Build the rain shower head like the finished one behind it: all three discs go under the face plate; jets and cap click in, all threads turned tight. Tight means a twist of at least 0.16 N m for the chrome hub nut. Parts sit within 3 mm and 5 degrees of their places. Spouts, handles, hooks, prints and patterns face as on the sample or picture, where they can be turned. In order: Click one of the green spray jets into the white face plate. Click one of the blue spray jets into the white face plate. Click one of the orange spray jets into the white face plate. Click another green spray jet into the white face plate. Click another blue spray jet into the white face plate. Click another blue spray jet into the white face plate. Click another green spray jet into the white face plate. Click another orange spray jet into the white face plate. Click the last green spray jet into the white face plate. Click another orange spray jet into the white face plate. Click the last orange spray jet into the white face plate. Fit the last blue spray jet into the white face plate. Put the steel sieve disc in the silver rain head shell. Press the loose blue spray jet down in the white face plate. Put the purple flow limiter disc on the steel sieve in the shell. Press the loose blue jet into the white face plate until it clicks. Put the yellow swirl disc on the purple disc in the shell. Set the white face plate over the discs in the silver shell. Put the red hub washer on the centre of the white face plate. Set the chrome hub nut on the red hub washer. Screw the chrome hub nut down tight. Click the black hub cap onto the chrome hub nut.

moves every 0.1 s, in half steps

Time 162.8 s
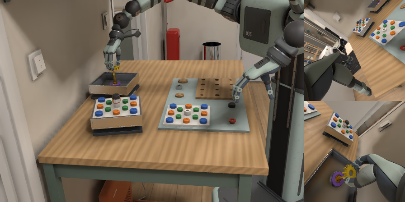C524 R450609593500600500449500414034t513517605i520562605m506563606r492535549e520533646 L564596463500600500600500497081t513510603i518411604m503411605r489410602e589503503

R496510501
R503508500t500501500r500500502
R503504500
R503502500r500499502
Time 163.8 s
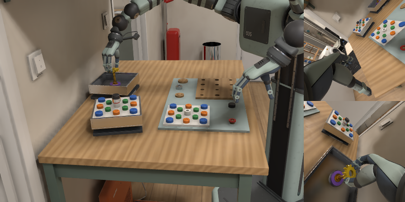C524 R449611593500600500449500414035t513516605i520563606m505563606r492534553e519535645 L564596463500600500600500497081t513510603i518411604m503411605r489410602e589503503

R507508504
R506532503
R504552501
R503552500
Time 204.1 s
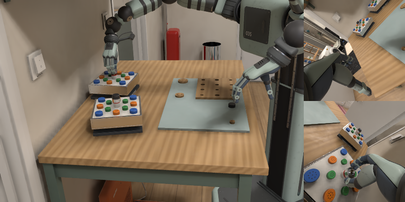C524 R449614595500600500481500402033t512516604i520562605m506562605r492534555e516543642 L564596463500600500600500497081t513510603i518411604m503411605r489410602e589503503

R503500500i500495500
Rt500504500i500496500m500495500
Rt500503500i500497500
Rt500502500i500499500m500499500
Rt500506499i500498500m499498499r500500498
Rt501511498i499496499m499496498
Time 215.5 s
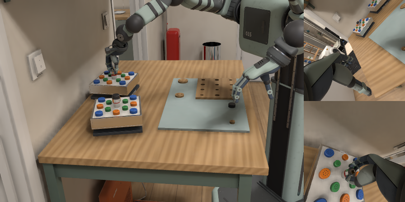C524 R449614594500600500440500580022t512523604i520556605m505558606r492535548e519539600 L564596463500600500600500497081t513510603i518411604m503411605r489410602e589503503

Rt502511497
Rt501508498i499495499m500494498
R504496499500502500500t500502500i500498500m500498500r501500500
R504496499500498500500t500499500i501500500m500501500r501499501
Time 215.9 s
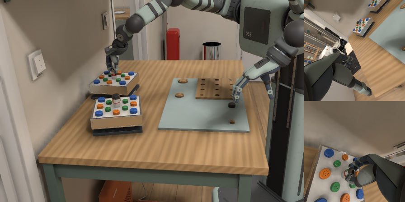C524 R449614594500600500440499580023t512522604i520557605m505558606r491536547e519539599 L564596463500600500600500497081t513510603i518411604m503411605r489410602e589503503

R503496500500470500500i500500499
R503498503499442499500t500499500i500500499e500444559
R504498504499426499500t500499500i500501500m500500499
R504500504499414499500t500496500i500504501m500503500
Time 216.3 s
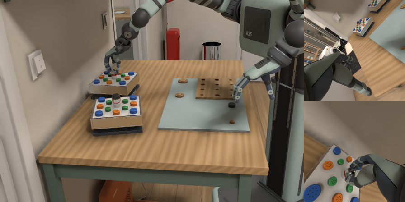C524 R449614594500600501412500547027t512520604i521559605m505560605r492535548e520529610 L564596463500600500600500497081t513510603i518411604m503411605r489410602e589503503

R503500503499402499500
R503500503499398499500
R501500504499398499500r500500502
R500500503499398499500m500499500r500499504
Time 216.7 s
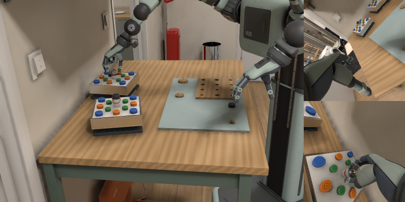C524 R450614594501600500404501473032t512518604i520562606m505563606r492535549e521524631 L564596463500600500600500497081t513510603i518411604m503411605r489410602e589503503

R500498503499396499500r500499505
R500498503499398501500t501500500r500499505
R500498503499396501500t501502500i500496499m501497499
R500498500499396499500t501505500i500494499m501494499
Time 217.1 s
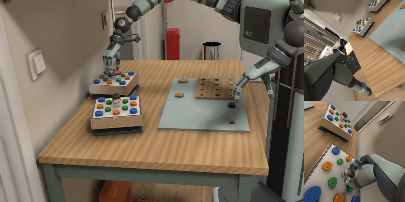C524 R449614595500600500451500413029t513518604i520559605m505560605r492533555e519530639 L564596463500600500600500497081t513510603i518411604m503411605r489410602e589503503

R500498500500414500500
R503500500500468500500t500502500i499499500m500499500
R506500500500524500500t500505499i499497500m499499500
R508498500500570500500t501512497i499494499m499496499r500500498e520456514
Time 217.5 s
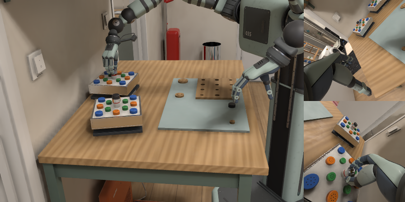C524 R449615595500600500460500409024t512521604i520557605m505557605r492533555e517535638 L564596463500600500600500497081t513510603i518411604m503411605r489410602e589503503

R507496499500598500500t502516496i499492498m500494498
R506496500500606500500r500500497
R506496497501608501500t504515496i499490497m500491497
R504496496501608501500r500500498
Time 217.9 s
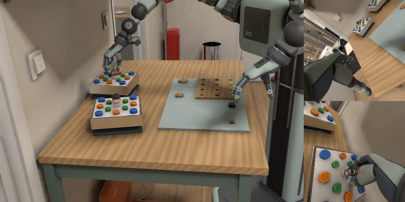C524 R449615595501600500407501464021t511523604i520557605m505556605r492533552e521525637 L564596463500600500600500497081t513510603i518411604m503411605r489410602e589503503

R504496496501606501500r500500498
R504496496501606501500r500500498
R501496496501608501500
R501496496501608501500t505515495r500501498
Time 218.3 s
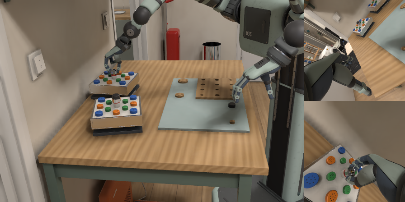C524 R449615595501600500409501541021t511522604i521556605m505555605r492534550e520526618 L564596463500600500600500497081t513510603i518411604m503411605r489410602e589503503

R501494496500602503500t503510498i499494499m500495499r500500499
R501494496500576503500t501503500i500499500m500499500r500500501
R501496496t500501500i500501500m500501500e497542460
R501496499500472500500t501500500i500501500e494490531
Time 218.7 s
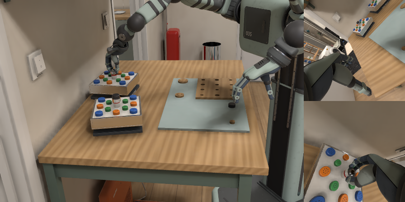C524 R449615594500600500432500573024t510521604i521558605m505558606r492534550e519536602 L564597463500600500600500497081t513510603i518411604m503411605r489410602e589503503

R503498500500424500500i500501500m500500499
R504498501497404500500t501500500i500502500m500500499
R504498501497400500500t500497499i500504499m500503499
R504500501499400499500
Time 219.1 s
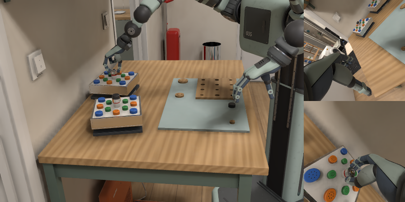C524 R450614594500600500401500511028t511519604i521561605m505560605r492534550e520526622 L564596463500600500600500497081t513510603i518411604m503411605r489410602e589503503

R503500500500400500500i500501500
R501500501500400500500t500499500r500500501
R500498503499398499500r500500502
R499498501499398499500r500500502
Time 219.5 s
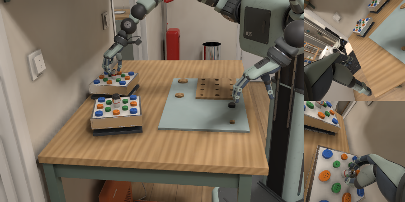C524 R449614594500600500420500440031t511518604i521561605m505561605r492534552e521526638 L564596463500600500600500497081t513510603i518411604m503411605r489410602e589503503

R500498500497398500500t502501501i499498501m500499501r500500504
R500498500499398501500t502504500i499495500m500496500
R501498501500410500500t501504500m500496500
R504500501500462500500t500502500i500498500m500498500
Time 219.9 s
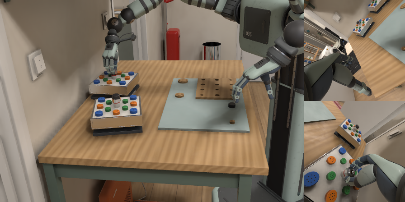C524 R449614595500600500475500403026t513520604i520558606m505558605r492534555e516537638 L564596463500600500600500497081t513510603i518411604m503411605r489410602e589503503

R504500501500520500500t500506499i500496499m500498499
R506498500500566500500t501512497i499493498m500496498r500500498
R506498500500594500500t502516496i499491498m500494498e521454513
R506496500500606500500t502510498i499494499m500497499r500500497
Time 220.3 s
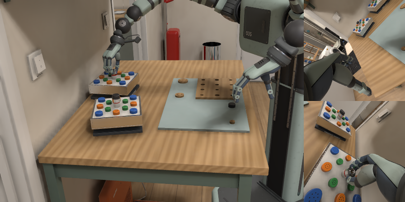C524 R449615595500600500429500429022t511523604i521557605m505557604r492534553e520530641 L564596463500600500600500497081t513510603i518411604m503411605r489410602e589503503

R504498499501608501500t504510498i499493498m500496499
R504498496501606501500t504511497i498491497m500495498r500500498
R504496496501606501500t504513496m500494498r500500498
R504496496501606501500r500500498
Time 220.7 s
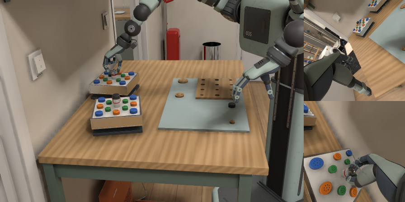C524 R449615595500600500400500501022t511523604i520557605m505556604r492534551e521525631 L564596463500600500600500497081t513510603i518411604m503411605r489410602e589503503

R503496497501608501500r500500498
R501496496501608501500r500500498
R501496496501602501500t503510498i499494499m500497499
R501496496499578501500t501503500i500499500m500499500r500500501
